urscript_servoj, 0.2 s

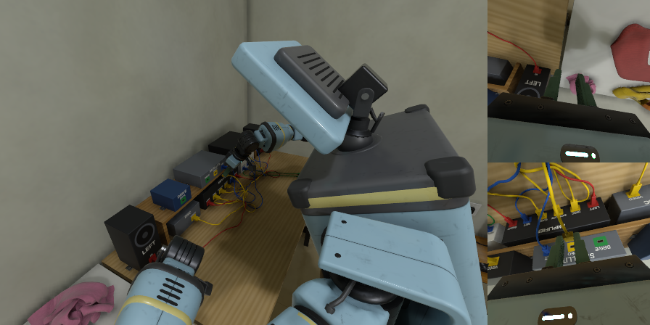R joints 103 50 -82 108 54 -74 61, 593 -248 168, 53 0 -85, 0 100 -1, 19. L joints 111 67 -100 132 50 -70 73, 470 284 140, 50 0 -87, 0 100 0, 28. Torso joints 418. Base. Camera 111 492 706, 41 -77 -48, -89 -46 -1
servoj([1.7952, 0.8804, -1.4287, 1.8901, 0.9439, -1.2977, 1.0610]) # right
rq_move(212) # right
servoj([1.9393, 1.1764, -1.7423, 2.3070, 0.8792, -1.2223, 1.2751]) # left
rq_move(191) # left
set_torso([0.418])
set_base([0.000, 0.000, 0.0000])

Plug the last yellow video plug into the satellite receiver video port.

servoj([1.7930, 0.8774, -1.4284, 1.8857, 0.9432, -1.2935, 1.0577]) # right
rq_move(255) # right
